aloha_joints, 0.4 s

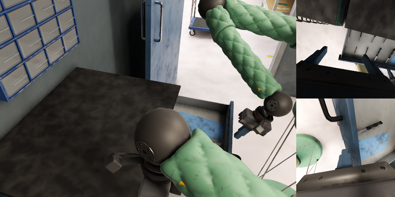R joints 104 1 -108 136 69 -86 48, 405 149 47, 42 -1 -91, 91 0 42, 0. L joints 138 83 -122 107 99 -104 23, 615 628 273, 0 0 -100, 0 -100 0, 110. Torso joints 652. Camera 565 870 755, 23 -74 -63, -96 -30 1
[2.416, 1.456, -2.133, 1.867, 1.731, -1.809, 0.405, 1.00, 1.819, 0.021, -1.882, 2.376, 1.208, -1.500, 0.830, 0.00, 0.652]

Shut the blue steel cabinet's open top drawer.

[2.414, 1.454, -2.134, 1.864, 1.731, -1.806, 0.402, 1.00, 1.824, 0.112, -1.915, 2.274, 1.188, -1.422, 0.657, 0.00, 0.652]
